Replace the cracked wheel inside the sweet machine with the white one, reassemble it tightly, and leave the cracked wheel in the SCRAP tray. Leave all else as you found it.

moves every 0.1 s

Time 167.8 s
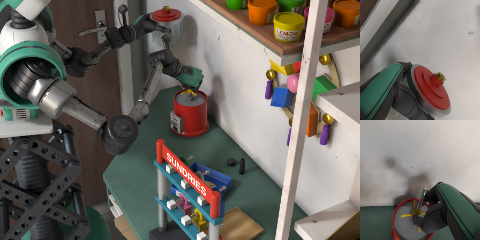C535 R509740652499591541600500502007t515531624i516560625m506545562r490542556l478542551e454719554 L487695694597513520521500402096t514515622i520389620m503391625r487391621l471397603e399741706

R500516499e497503497
R499511499e498502498
R499505499
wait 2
Rt501510497i501491497r500501500
Rt500503499i500497499r500501500
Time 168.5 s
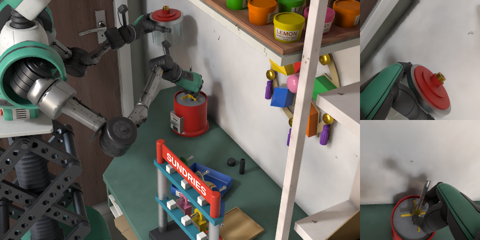C535 R509745652499591541600500502007t516530624i516560625m506545562r490543556l478542551e453720553 L487695694597512520521500402096t514515622i520389620m503391625r487391621l471397603e399741706

Rt500499500i500501500r500499500
Rt500499500i500501500r500499500 Lt499472505i500505502m503514502l501501500
Rt500498500i500501500
Rt500498500i500502500
Rt500494500i500507500m500500502r500500501l500499501
Rt500489500i500513500r500498503l500500503
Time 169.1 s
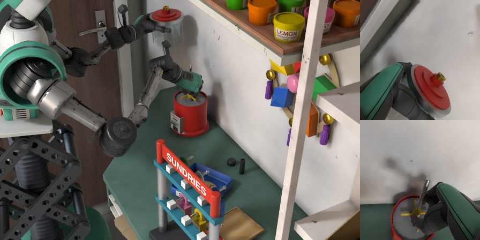C535 R509745651499591541600500502011t516527624i516563625m506545562r490542556l478542551e453720553 L487695694597512520521500402096t514515622i520389620m503391625r487391621l471397603e399741706

Rt499488500i499513500m500499507r500499506l500499504
Rt499493500m500500506r500499504
Ri500504500m500500506l501497504
Rm500499505r500500502l501498503
Rl501499503
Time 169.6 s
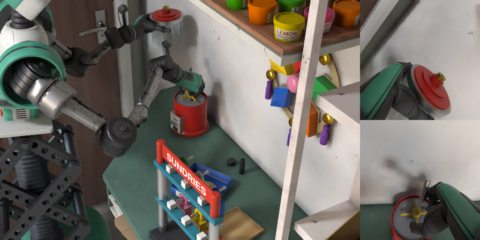C535 R509745651499591541600500502030t515516624i515578625m506544572r490540562l478539557e453720553 L487695694597512520521500402096t514515622i520389620m503391625r487391621l471397603e399741706

Rm500499502r500500502
R499497499m500500501r500500502
R499489497r500500502l500500501
R500481492
R503482479499501500500r500500501 Lt498472505m503514501
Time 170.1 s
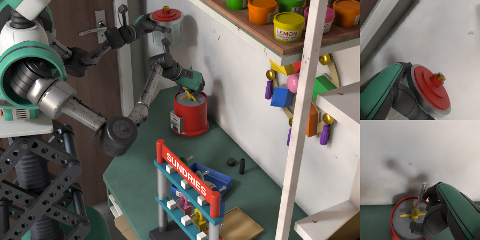C535 R509741650499591541600500502030t515516624i515578625m506544574r490540565l479539559e454719552 L487695694597512520521500402096t514515622i520389620m503391625r487391621l471397603e399741706

R507489465
R516501456498502500500
R525510453496503500500
R531515453495504500500e493491478
R532516454495505500500e494491481
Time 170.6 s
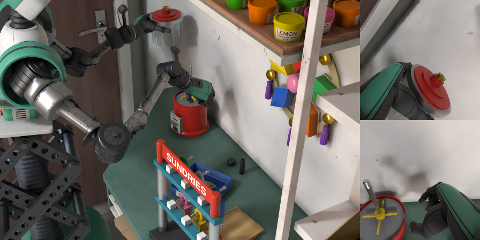C535 R517741632500593537600500499030t515516624i515578625m506544574r490540566l478539560e450715540 L487695694597512520521500402096t514515622i520389620m503391625r487391621l471397603e399741706

R533516454495505500500e495493484
R532516454495505500500e496495488
R532515454495504500500
R532515454495504500500
R532517454495505500500
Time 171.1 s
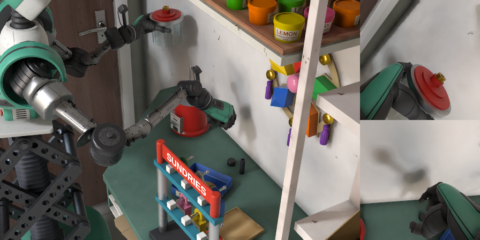C535 R535751605502596528600501490030t515516624i515578625m506544574r490540566l478539560e448712534 L487695694597512520521500402096t514515622i520389620m503391625r487391621l471397603e399741706

R531517455495505500500
R530518457495504500500
R528519461496504499500
R519520473497503499500
R510519485
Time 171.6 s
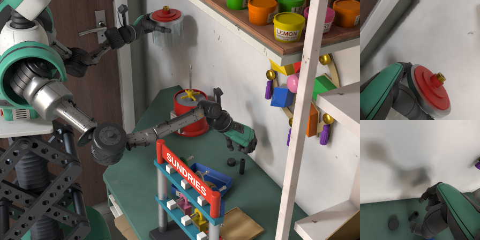C535 R549761585503598522599500484030t515516624i515578625m506544574r490540566l478539560e449713535 L487695694597513520521500402096t513515622i520389620m503391625r487391621l471397603e399741706

R503513494
hold
hold
hold
hold
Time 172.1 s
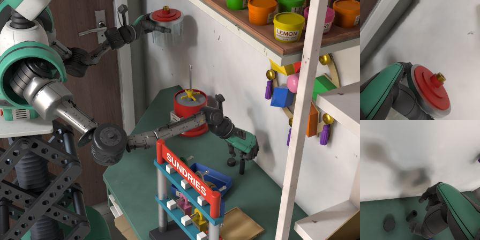C535 R550764583504598521599500483030t515516624i515578625m506544574r490540566l478539560e449714536 L487695694597512520521500402096t513515622i520389620m503391625r487391621l471397603e399741706

R500507501t500503500i500497500
R500515502t500508500i500492500
R499519502t500511500i500488500 Lt500471505i501504502m502514501r501507502
R500516500t500511500i500488500e501502503
R500509500t500509500i500488500
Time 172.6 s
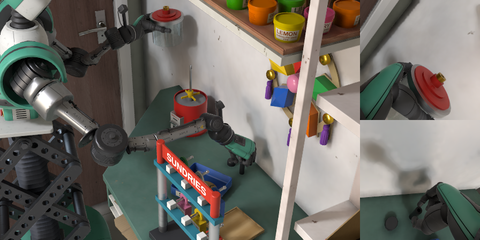C535 R550771584504598521599500483011t515528624i515565626m506544574r490540566l478539560e449715538 L487695694597512520521500402096t513515622i520389621m503391625r487391621l471396603e399741706

Rt500509500i500494500
R499500500t500508500i501494500
Rt501501500i501495499
Rt501504498i502489496m500500498r500500498l501501498
Rt501510496i502485494m500500497r500500497
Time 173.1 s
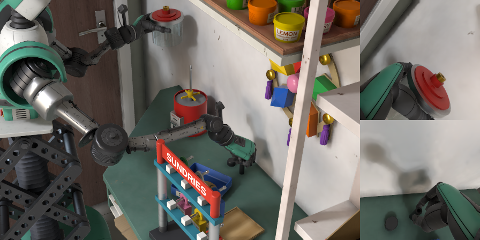C535 R550772584504598521599500483004t515531624i516557625m506544573r490540565l479539558e449715538 L487695694597512520521500402096t513515622i520389621m503391625r487391621l471396603e399741706

Rt501513496i502488496m500500497r500500497l501500497
Rt501515495i502489496m500500497r500500497l501500497
Rm500500497r500500497
Ri502488496m500500497r500500497l500500498
Rt502513496m500500497r500500497l500500498
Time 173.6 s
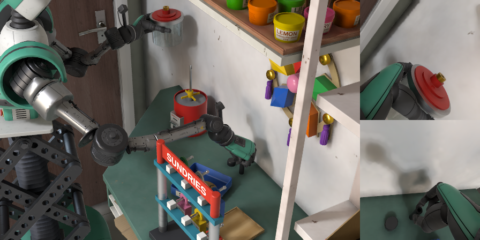C535 R550772584504598521599500483003t515533624i516558625m506544569r490540560l479539555e449715538 L487695694597512520521500402096t513515622i520389621m503391625r487391621l471396603e399741706

hold
Rt502512497i502486495m500500497r500501498l500501498 Lt501471505r500508502l499502501
hold
R499498500m500500497r500501498l500501498
R499492500
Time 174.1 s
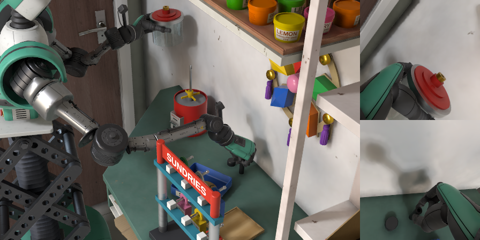C535 R550771584504598521599500483003t515532624i517558625m507544564r490541557l479541552e449715538 L487695694597512520521500402096t514515622i520389621m503391625r487391621l471397603e399741706

R499484500
R498472500t501513496m500501499r499502499l500501499
R496462503
R489454509499499501500
R482451517499498501500
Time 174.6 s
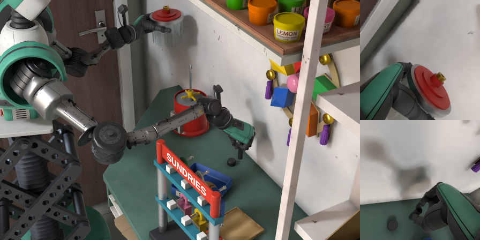C535 R547754587503598520599500484004t515532624i517558625m507545563r490543556l478542551e449711535 L487695694597512520521500402096t515515622i520388621m503391625r487391621l471397603e399741706

R476452522500497500500
R473455526500497500500
R471457527500497500500e503488497
R471457528500497501500e505487500
R471458528500497501500
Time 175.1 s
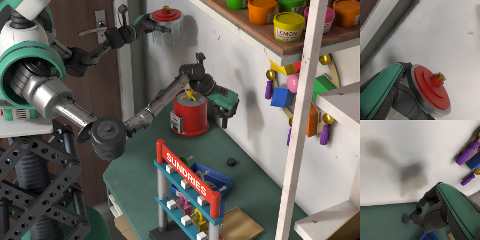C535 R534732600503598520599499488004t515532624i517558625m507545563r490543556l478542551e450705532 L487695694597512520521500402096t515515622i520388620m503391625r487391621l471397603e399741706

R471458530500496501500 Lt499471504l501501500
R472460533500496500500t502513496
R473461536500496500500
R475465539500497501500
R476468542500497501500
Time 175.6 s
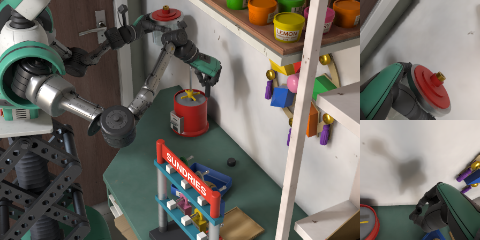C535 R521713618501598520600500494004t515532624i517558625m507545563r490543556l478542551e456702540 L487695694597512521521500402096t515513622i520388620m503390625r487391621l471396603e399741706

R478472546501497500500 Lt497472504r501508502
R480474548501497500500e516488536
R481477550500497500500
R483480550500497500500
R484485546500497500500 Lt496472504
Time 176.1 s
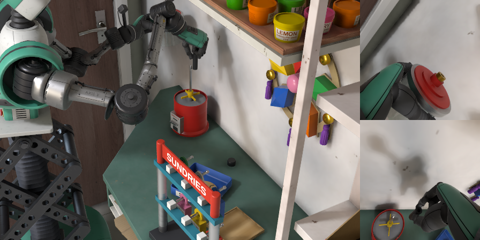C535 R512701643501598521600500499004t515532624i517558625m507545563r490543556l478542551e464696559 L487695694597512521521500402096t515514622i520388620m503390625r487391621l471396603e399741706

R487490539500497500500
R491501526
R495510513t503513496i501487496
R498510504501500500500
hold
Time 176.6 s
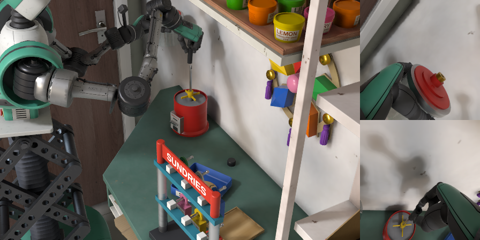C535 R509703653500598521600500501004t517532624i516558626m507545563r490543556l478542551e465696569 L487695694597512520521500402096t514514622i520388620m503390625r487391621l471396603e399741706

hold
hold
hold
R500500499500500499500
hold
R499500498500500498500
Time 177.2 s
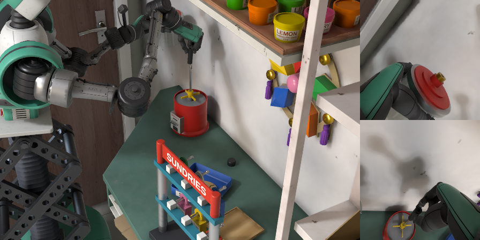C535 R510703652501598521600499502004t517532624i516558626m507545563r490543556l478542551e465696568 L487695694597512520521500402096t514514622i520388620m503390625r487391621l471396602e399741706

R499500498t500513496i502487495
R499500499500500498500
R500500499500500498500
R500500499501500498500
R500501498501500498500
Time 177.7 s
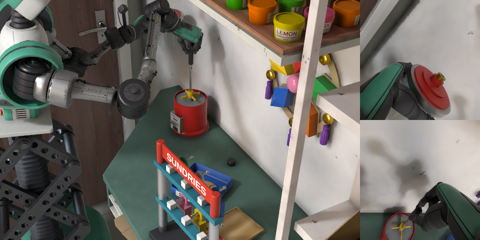C535 R510704652504598522600495502004t517532624i516558626m507545563r490543556l478542551e465697567 L487695694597512520521500402096t514514622i520388620m503390625r487391621l471396602e399741706

R499501499
R499502499500500498500
R499503500
R499504500
R499504500
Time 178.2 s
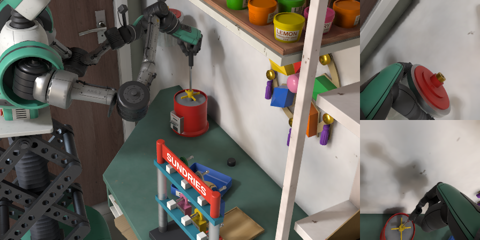C535 R510705652506597522600493502004t517532624i516558626m507545563r490543556l478542551e465698566 L487695694597512520521500402096t513514622i520388620m503390625r487391621l471396602e399741706

R500504499
Rt499513496
hold
hold
R499509500e499503496 Lt499472504l500502501
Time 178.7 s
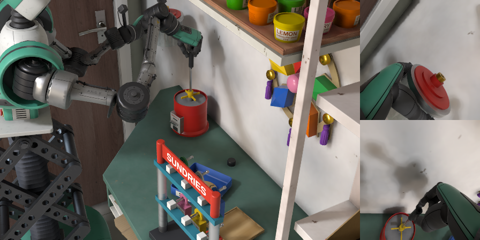C535 R510706652506597522600493502004t515532624i516558626m507545563r490543556l478542551e465699566 L487695694597512520521500402096t513514622i520388620m503390625r487391621l471396602e399741706

R499520500e498507494
R499532499e496513492
R499539499e495517492
R500538499
R500535499
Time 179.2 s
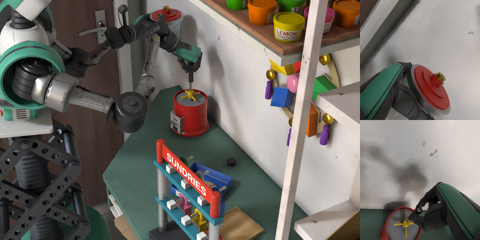C535 R510723652506597522600493502004t515532624i516558626m507545563r490543556l478542551e463705562 L487695694597513520521500402096t513514622i520388620m503390625r487391621l471396602e399741706

R499526499
R499518499
R500511499
R500508499
R500504499
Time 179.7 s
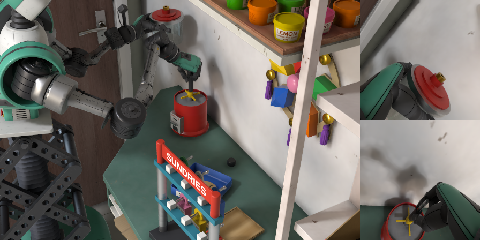C535 R510731652506597522600493502004t515532624i516558626m507545563r490543556l478542551e461709561 L487695694597512520521500402096t513514622i520388620m503390625r487391621l471396602e399741706

hold
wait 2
Rt500506498i501493498 Lt500473504r500508502l500503502
Rt499500500i500499500
Rt500499500i500501500
Rt500499500i500502500
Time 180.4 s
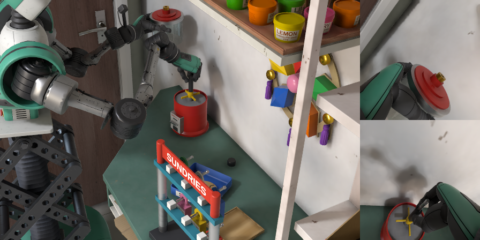C535 R510732652506597522600493502006t515531624i516559626m507545563r490543556l478542551e461709561 L487695694597512520521500402096t514514622i520388620m503390625r487391621l471396603e399741706

Rt500499500i500502500
Rt500498500i500503500
Rt500492500i499510500m500498503r500500503l500499503
Rt500487500i499515500m500498505r500499504
Rt500483500i500517499m500499507r500498507l501498506
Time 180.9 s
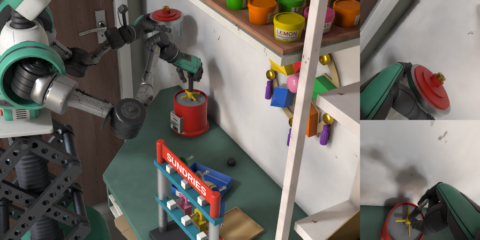C535 R510732652506597522600493502023t515520624i515573626m507543567r490542559l478541553e461709561 L487695694597512520521500402096t514514622i520388620m503390625r487391621l471396603e399741706

Rt500487500i500513499m500500506l501499503
Rt500493500i500508500m500501506r500501503
Rt500498500r500500502l500500502
Rr500500502
hold
Rr500499501l501500502
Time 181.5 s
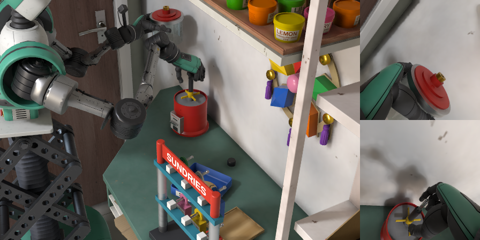C535 R510732652506597522600493502038t515510624i515583626m507544574r490541565l478539558e461709561 L487695694597512520521500402096t514514622i520388620m503390625r487391621l471396603e399741706

Rr500499501
R499495497
R499489491
R502489481 L501498495500501500500
R507497468499500500500 L505497488500504500500
R513510461497500501500e492498469 L511495479500507500500
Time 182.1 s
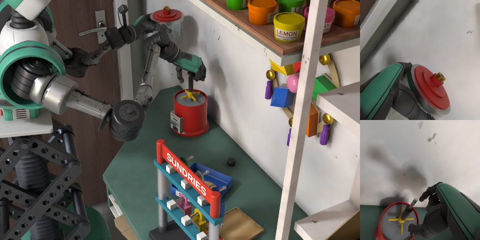C535 R510728647506597522600493502038t515510624i515583626m507544574r490540566l479539560e460708555 L488695693597513519520500402096t514514622i520388620m503390625r487390621l471396603e400741705

R520522460496499501500e491499471 L516494471501510501500
R525529463496499501500e491501476 L519493466501512501500
R526532464495499501500e491503480 L520494464501513501500
R526532465495499501500e491503484 L521492463501513501500
R525532465495499501500e492502486 L521492463501513501500
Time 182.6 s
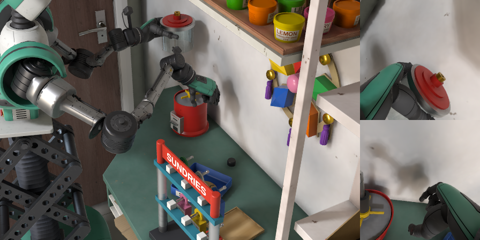C535 R522743625504599513600496504038t515510624i515583626m507544574r490540566l479539560e455709543 L498693675599514499499501400096t514514622i520388620m503390625r487390621l471396603e406739699

R525532464495499501500 L520494463501513501500
R526532464495499501500 L519499465500513501500
R526531465495499501500 L517506469500511500500e505497494
R526532465495499500500 L513517477500509500500e499501499
R524532466496500500500 L508526485500506500500e493506502
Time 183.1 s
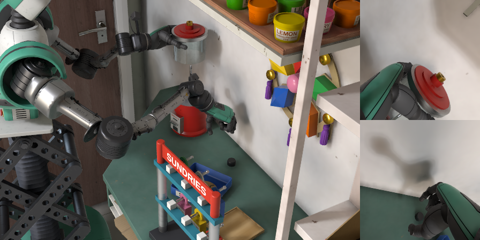C535 R534758608501600506600499506038t515510624i515583626m507544574r490540566l479539560e452710539 L507694658597516481480502402096t514514622i520388620m503390625r487391621l471396603e410737694

R522533469496500500500 L504532493500503501500e488510503
R517529477496499500500 L501534497e486510505
R510525486 L499535500e485509505
R503517494499500500500 L499535500e485509505
R500507498 L499533501e486508504
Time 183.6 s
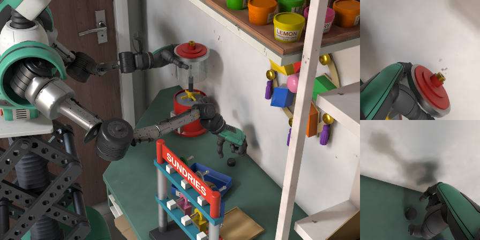C535 R543774596500600500600500507038t515510624i515583626m507544574r490540566l479539560e452713541 L509712655596516477476502403096t514514622i520388620m503390625r487391621l471396603e404742696

L499529500e489507503
L499521500e492505502
L499512500e495503501
L499505500e497501501
hold
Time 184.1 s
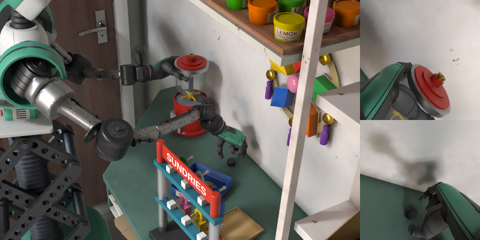C535 R543774596500600500600500507038t515510624i515583626m507544574r490540566l479539560e452713541 L509723655596516477476502403096t514514622i520388620m503390625r487391621l471396603e400744697

hold
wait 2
L499497500
L499496500
Li500505501m503516501r501508502
hold
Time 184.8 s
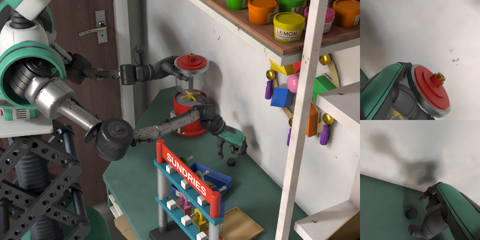C535 R542774596500600500600500507038t515510624i515583626m507544574r490540566l479539560e452713541 L509722655596516477476502403096t514513622i520388620m503390625r487390621l471396603e400744697

hold
hold
R499506501t500503500i500498500 L498501500
R499513502t500508500i500492500 L497503500
R499516502t500512500i500488500 L497504500
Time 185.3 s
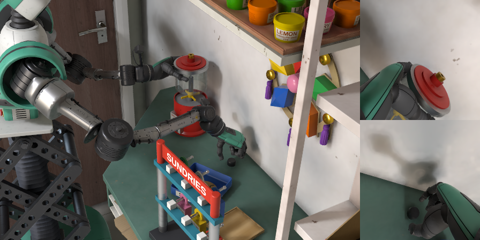C535 R542777596500600500600500507033t515513624i515580626m507544574r490540566l479539560e452714542 L509723655596516477476502403096t514513622i520388620m503390624r487390621l471396603e399744697

R500513500t500511500i500488500
Rt499510500i500487500 L499501499t498474504i500505502m503516502r501509502
R499503499t500509500i501487500 L500501499
Rt500510500 L499501500
Rt501502499i501495498 L499501500
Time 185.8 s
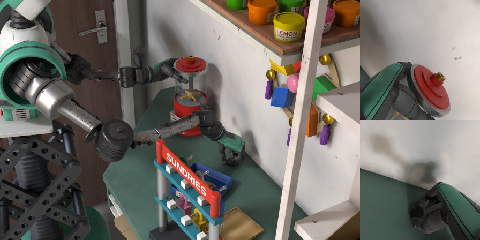C535 R542780596500600500600500507014t515525625i515565627m507544574r490540566l479539560e452715543 L509725655596516477476502403096t514513622i520388620m503390624r487390620l471396603e399744697

R499500500t501508497i501490496m500500498r500501498l500500498
Rt501513496i502485495m500500497r500500497
Rt501514496m500500497r500500497l501500497
Rt501516496i502486496m500500497r500500497 L499498500
Rm500500497r500500497l501500498
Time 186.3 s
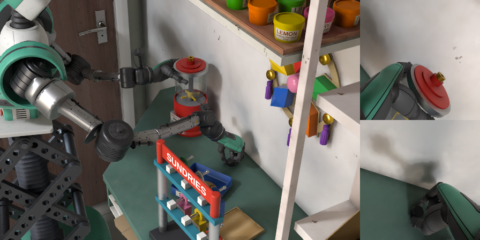C535 R542780596500600500600500507013t516525624i515564625m507544571r490540563l479540557e452715543 L509725655596516477476502403096t514513622i520388620m503390624r487390620l471396603e399744697

Rt500515496m500500497r500500497l500500498
hold
Ri503485495m500500497r500501497l500500498
hold
Rm500500497r500501498l500501498
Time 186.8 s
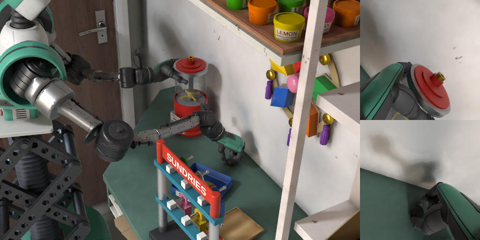C535 R542780596500600500600500507013t515526624i516564625m507544566r490541558l479540553e452715543 L509725655596516477476502403096t514514622i520388620m503390624r487390620l471396603e399744697

R499498500
R499492500t501514497i501485496m500501498r500501498l500501498 L499500500
R500484500 L499501500
R499472500500499499500 L499502500
R498463502500496499500r499502499l500501500 L499501500
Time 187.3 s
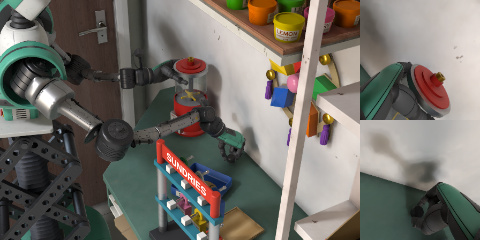C535 R542776597500600500600500507014t515526624i515564626m507545563r490542556l478541551e452714541 L509726655596516477476502403096t514514622i520388620m503390624r487390620l471396603e398745697

R496455505500491500500 L499500500t498475504m502516502r501508502l501502501
R493453510500485500500
R491457512500482500500e502482490
R491464513500481500500
R491468513500480500500
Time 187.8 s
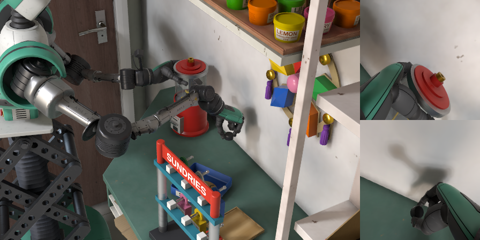C535 R539754601501600500595499532014t515526624i515564626m507545563r490543556l478542551e453706537 L509727655596516477476502403096t513514622i520389620m503390624r487390620l471396602e398745697

R491469513500480500500
R491468512500480500500
R491468513500481500500
R491468513500481500500
R491469514500480500500
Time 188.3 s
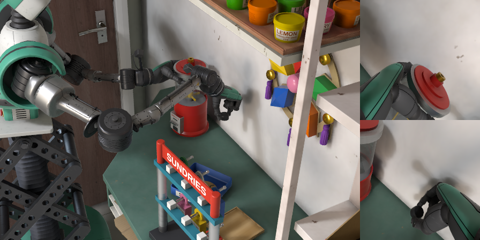C535 R535738608500600500579500562014t515526624i515564626m507545563r490543556l478542551e454701537 L509727655596516477476502403096t513514622i520389620m503390624r487390620l471396602e398745697

R491469513500480500500
R491469512500481500500
R491469513500481500500
R491469513500480500500
R491470514500480500500
